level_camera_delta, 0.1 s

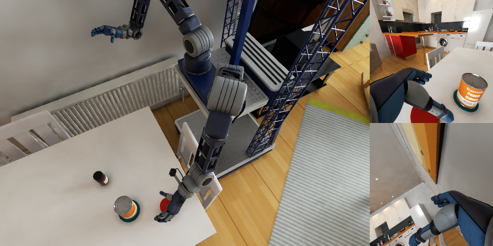R -425 752 973, -21 -17 -96, -89 -37 26, 81, tips 13 -10 103, 18 89 104, 3 90 105, -11 90 102. L -106 921 180, -74 67 9, 12 0 99, 81, tips 13 9 104, 18 -88 105, 4 -88 105, -11 -89 102. Camera 1064, -1 86 52, 100 1 0

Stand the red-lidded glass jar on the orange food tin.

R500500500 L548505503500496500500t500500500i500500500m500500500r500499500
